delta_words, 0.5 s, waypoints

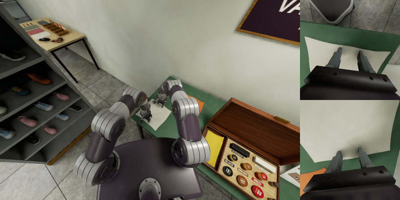R 104 856 538, 0 100 1, -76 -1 65, 50. L -33 857 380, 1 100 1, -76 0 65, 49. Base. Head -8 55. Camera 1672, 0 82 57, 100 0 0

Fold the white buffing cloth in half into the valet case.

R down 5 tipaway 0 close 8 L down 4 tipaway 0 close 7 B501500500 E503499
